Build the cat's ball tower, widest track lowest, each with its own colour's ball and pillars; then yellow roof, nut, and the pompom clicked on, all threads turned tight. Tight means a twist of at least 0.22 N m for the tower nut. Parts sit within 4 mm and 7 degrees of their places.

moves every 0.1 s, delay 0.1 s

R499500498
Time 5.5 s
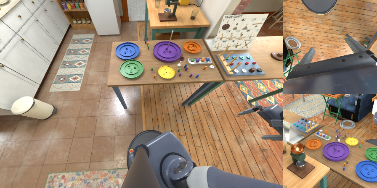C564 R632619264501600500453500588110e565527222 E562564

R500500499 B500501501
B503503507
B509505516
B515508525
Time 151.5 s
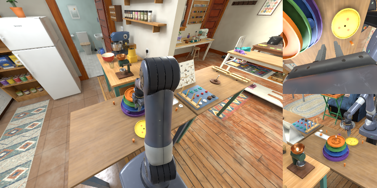C543 R494650363488599491561500421029e513538305 E470542

R495524444495500506500
R495526445495500506500
R494526448496499506500
R494528454496499505500
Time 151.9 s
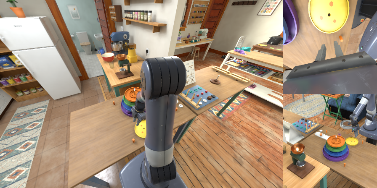C543 R491660339479596484561500421029e514536300 E470542

R495529461496500504500
R496524475
R498517487499500501500
R500509495
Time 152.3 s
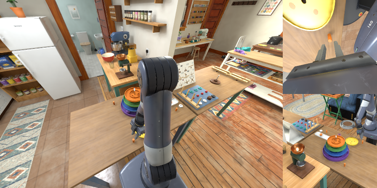C543 R488672322473594479561500421029e511538306 E470542

hold
R500500500
hold
R500501500
R498505501
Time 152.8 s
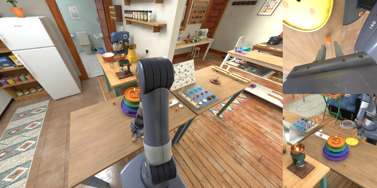C543 R488675321473594479561500421029e510539309 E470542

R497511500
R496517499
R496520499
R497517499
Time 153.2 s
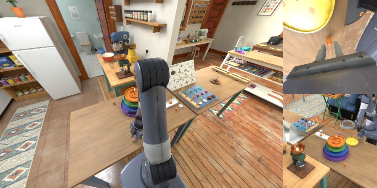C543 R487679321473594479561500421029e508543315 E470542

R499511499
R500505499
hold
hold
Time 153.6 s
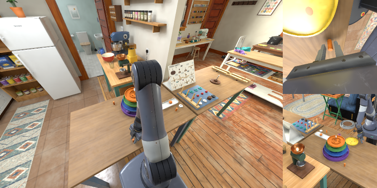C543 R486685321473594479561500421029e505547321 E470542

R501499499500500500471
hold
hold
R500500500
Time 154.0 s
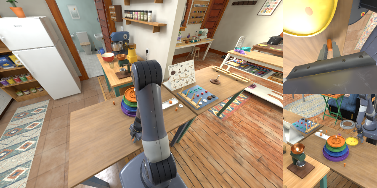C543 R486685321473594479561500421015e505547321 E470542

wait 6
R500501501
hold
hold
hold
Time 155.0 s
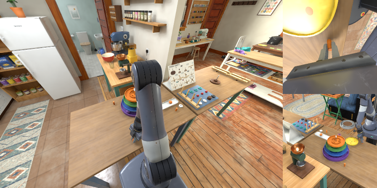C543 R486685321473594479561500421014e505547321 E470542

R500492501
R500481503500501500500
R501469512500504500500
R503461525500507500500
R505458536500510500500
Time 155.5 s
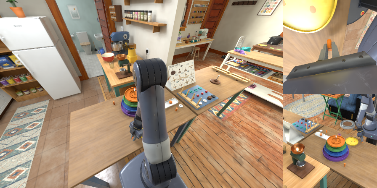C543 R486677323473594480559500420014e509541313 E470542

R506459543500512500500
R506462547500513500500
R506465549500514500500
R506467551500514501500
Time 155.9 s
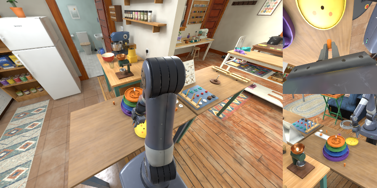C543 R488659341470594485545500411014e515536301 E470542

R506469554500514501500
R506473554500515500500
R507475556500516500500
R507477557500516500500
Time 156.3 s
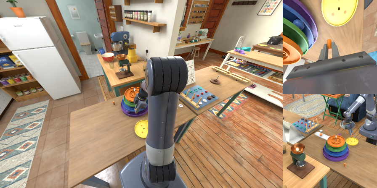C543 R491646363467594491524500403014e517537304 E470542

R507480558501516500500
R506485559501516500500
R506490559500517500500
R504497556500516500500
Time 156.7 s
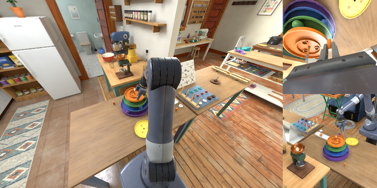C543 R494637389466594499500500400014e518542315 E470542

R502503549501513500500
R499509534501509500500
R497511518501505500500
R497507506501502500500
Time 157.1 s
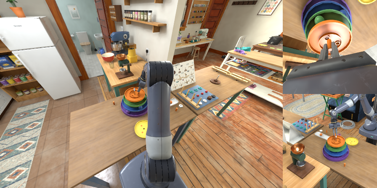C543 R495638409466594506481499402014e518550328 E470542

hold
R500500499
hold
hold
hold
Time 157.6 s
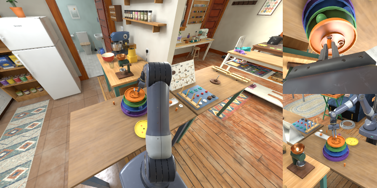C543 R494640411467594507479500402014e517552330 E470542

R501499498
hold
hold
R500499499
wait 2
R500501498
R500503497
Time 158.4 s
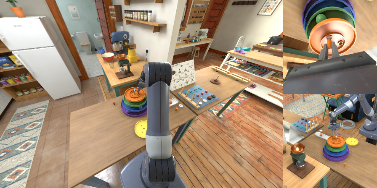C543 R494640411467594507479500402014e517552330 E470542

R499505497
R500506498
R500507499
R501507499
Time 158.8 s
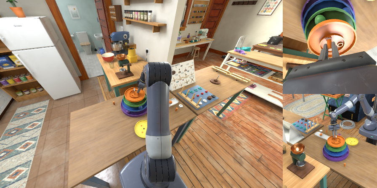C543 R494642410467594507479500402014e517552330 E470542

R500505499
R500503499
hold
hold
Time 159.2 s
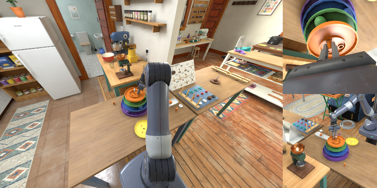C543 R494644410467594507479500402014e517552331 E470542

hold
R501500500500500500512
hold
hold
R500499499
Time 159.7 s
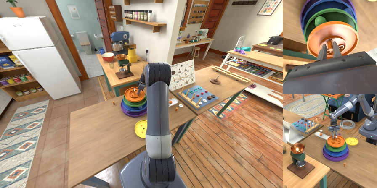C543 R494645410467594507479500402026e517553331 E470542

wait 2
R503490498
R505482498
R507481498
R509486498500501500500
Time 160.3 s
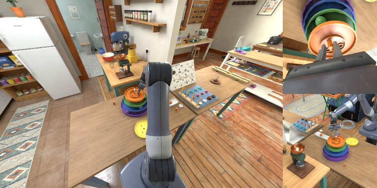C543 R495641410467594507479500402026e518551329 E470542

R517495496500504501500
R527505494500508502503
R539513491501511502500
R549517490501513502500
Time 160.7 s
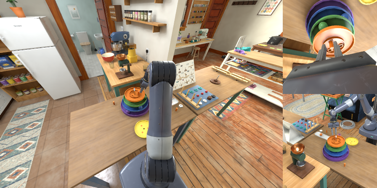C543 R502639409466594509473499404028e521549327 E470542

R554520489501515502500
R556521489501516503500
R555521488502515503500
R555522488502515502500
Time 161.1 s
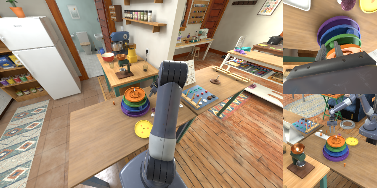C543 R525647404465592518453500412029e531548324 E470542

R554522489502515501500
R554521489502515502500
R555521489502515502500
R555521489502515502500
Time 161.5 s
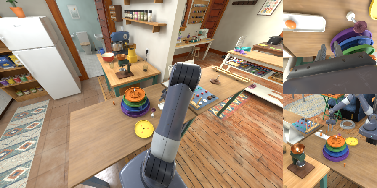C543 R549657400467590529435500424029e542551324 E470542

R555522489502515501500
R554522489502515501500
R550521490502514501500
R545520492502513501500
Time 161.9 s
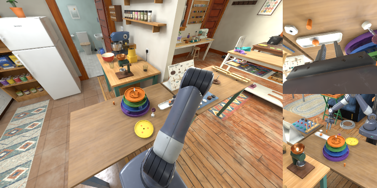C543 R572667395472588538419500441029e555556324 E470542

R531517495501509500500
R519513497501506500500
R508507499
hold
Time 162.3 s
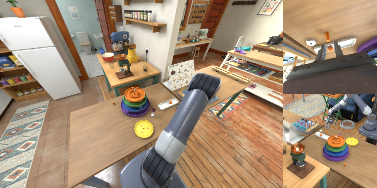C543 R587674393476587544412500453029e564562324 E470542

hold
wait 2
R499499500
R498499500
hold
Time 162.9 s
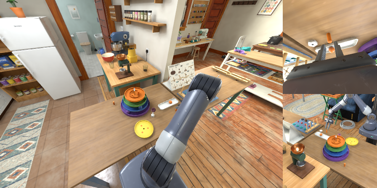C543 R587675393477587544411500453029e564562324 E470542

R499499500
hold
hold
R499506500
R498512501
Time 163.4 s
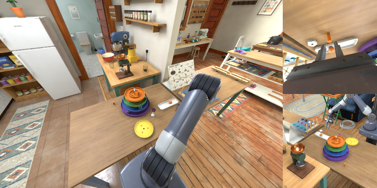C543 R587675393477587544412500453029e564562324 E470542

R497516503
R497517504
R498515502
R498510501
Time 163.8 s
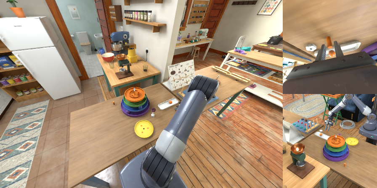C543 R586682395477587544412500453029e565566327 E470542

R499505501
hold
hold
R499499499500500500471
hold
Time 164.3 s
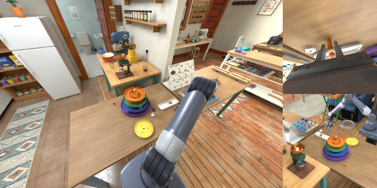C543 R586684395477587544412500453029e566568329 E470542

hold
hold
hold
hold
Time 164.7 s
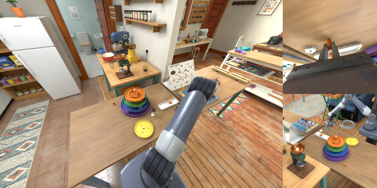C543 R586684395476587544412500453014e566568329 E470542

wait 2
R499490500
R497479500500501500500
R486468501499503499500
R473461502498506499500
R462459503497508499500
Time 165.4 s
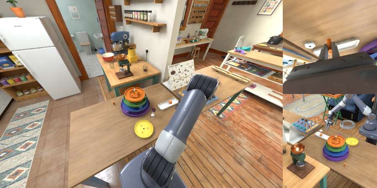C543 R584677395478587544411500455014e562562326 E470542

R456462503497509499500
R451464504497510499500
R449466504498511499500
R448469504498511500500
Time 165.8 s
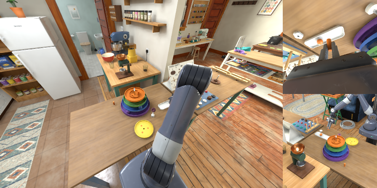C543 R565660397486589543405500468014e545549319 E470542

R446472504499511500500
R445474504499510500500
R445476504500510501500
R444478504500511501500
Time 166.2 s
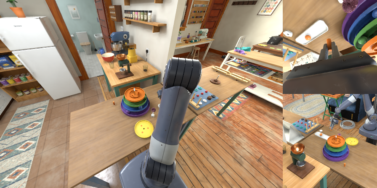C543 R542647399494590543401501483014e530541311 E470542

R443481504500511501500
R441483504501511501500
R442486504502511500500
R442489505502511500500
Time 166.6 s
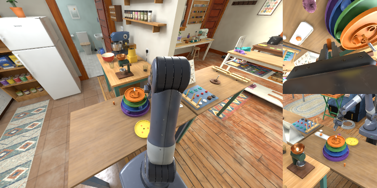C543 R517639401500590544400500500014e519538306 E470542

R441493505502510501500
R444499506503510501500
R452504506503509500500
R466509505502506500500
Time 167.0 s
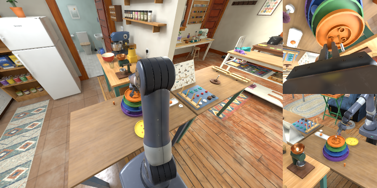C543 R492636403507588547401500515014e509539308 E470542

R482510504502503500500
R493507503
hold
hold
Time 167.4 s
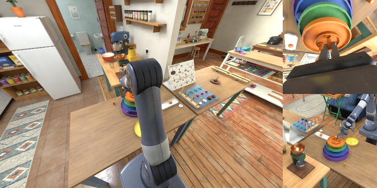C543 R482640405511587549402500521014e503542312 E470542

hold
hold
R502499499
R503499499
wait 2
